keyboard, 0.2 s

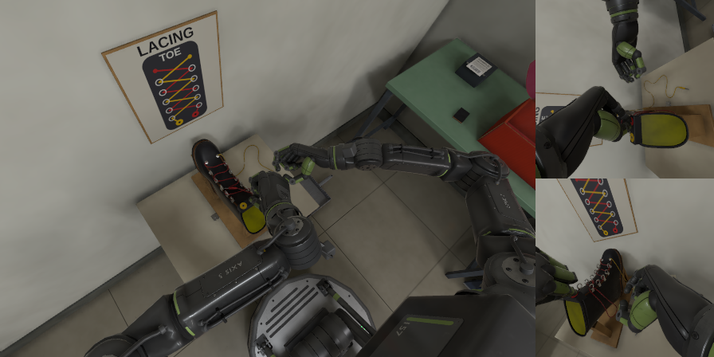R 96 621 297, -65 57 -50, -61 0 79, 5, tips 17 33 106, 18 62 108, 6 43 74, -9 40 66, -21 39 60. L 34 577 221, -52 83 21, -30 6 -95, 0, tips 12 -38 123, 17 -48 125, 7 -44 68, -10 -42 60, -21 -41 55. Base. Camera 800, 10 90 42, 99 -11 0

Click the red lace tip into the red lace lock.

-
